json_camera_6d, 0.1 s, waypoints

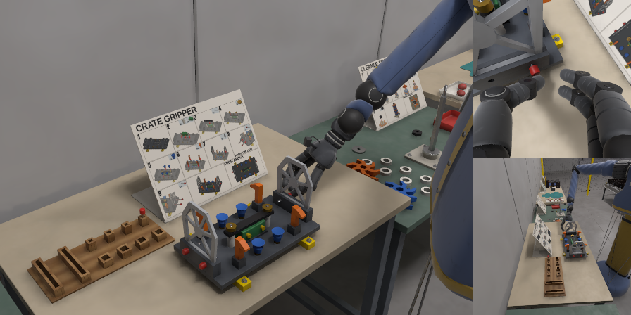R 172 91 1548, -62 75 23, -27 -48 84, 22, tips 0 -23 177, 15 22 178, -15 22 178. Base. Camera 919, 1 -86 -50
{"arm": {"position": [0.172, 0.091, 1.548], "rotation": [-0.741, -0.455, -0.494, -0.267, -0.475, 0.838], "gripper": 0.022, "thumb": [0.000, -0.023, 0.177], "index": [0.015, 0.022, 0.178], "middle": [-0.015, 0.022, 0.178]}, "base": [0.000, 0.000, 0.000]}

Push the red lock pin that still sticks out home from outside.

{"arm": {"position": [0.166, 0.094, 1.544], "rotation": [-0.742, -0.447, -0.500, -0.271, -0.482, 0.833], "gripper": 0.023, "thumb": [0.000, -0.024, 0.177], "index": [0.015, 0.022, 0.178], "middle": [-0.015, 0.022, 0.178]}, "base": [0.000, 0.000, -0.001]}
